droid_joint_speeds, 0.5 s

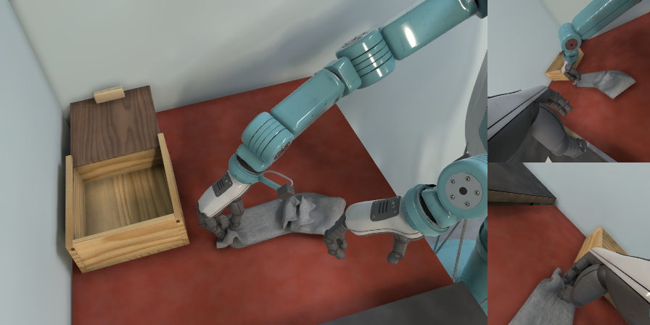R joints 74 -2 -58 43 28 -61 37, 693 -23 837, 0 0 -100, 99 11 0, 6, tips 15 34 124, 21 54 126, 4 55 125. L joints 89 55 -78 124 62 -68 43, 489 164 962, 0 0 -100, -88 47 0, 60, tips 15 -9 124, 21 -84 125, 4 -84 125. Torso joints 259. Base. Camera 696 521 1575, -7 -69 -72, -98 19 -9

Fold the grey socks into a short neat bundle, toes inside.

[-0.01, 0.02, 0.00, 0.04, -0.01, -0.02, 0.02, 1.00, 0.000, 0.014, -0.003, -0.001, -0.010, -0.004, 0.000, -0.008, 0.000, 0.00, 0.00, 0.00, 0.00, 0.00, 0.00, 0.00, 0.38, 0.000, 0.000, 0.000, 0.000, 0.000, 0.000, 0.000, 0.000, 0.000, 0.000, 0.000, 0.000, 0.000]
